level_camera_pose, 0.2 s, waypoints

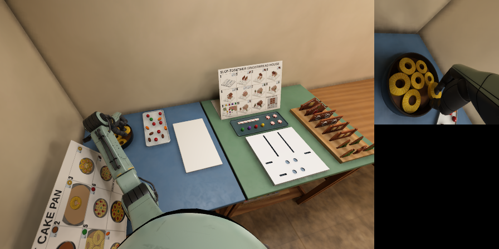R -338 700 576, 33 93 13, -38 0 93, 2, tips 20 42 148, 21 73 150, 8 53 78, -13 51 70. Base. Camera 766, 0 74 67, 100 0 0
R415675394533593513462500593002t500500500i500500500m500500500r500500500 B500500500

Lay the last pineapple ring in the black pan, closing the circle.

R417682394533593513462500593000t500505499i501494499
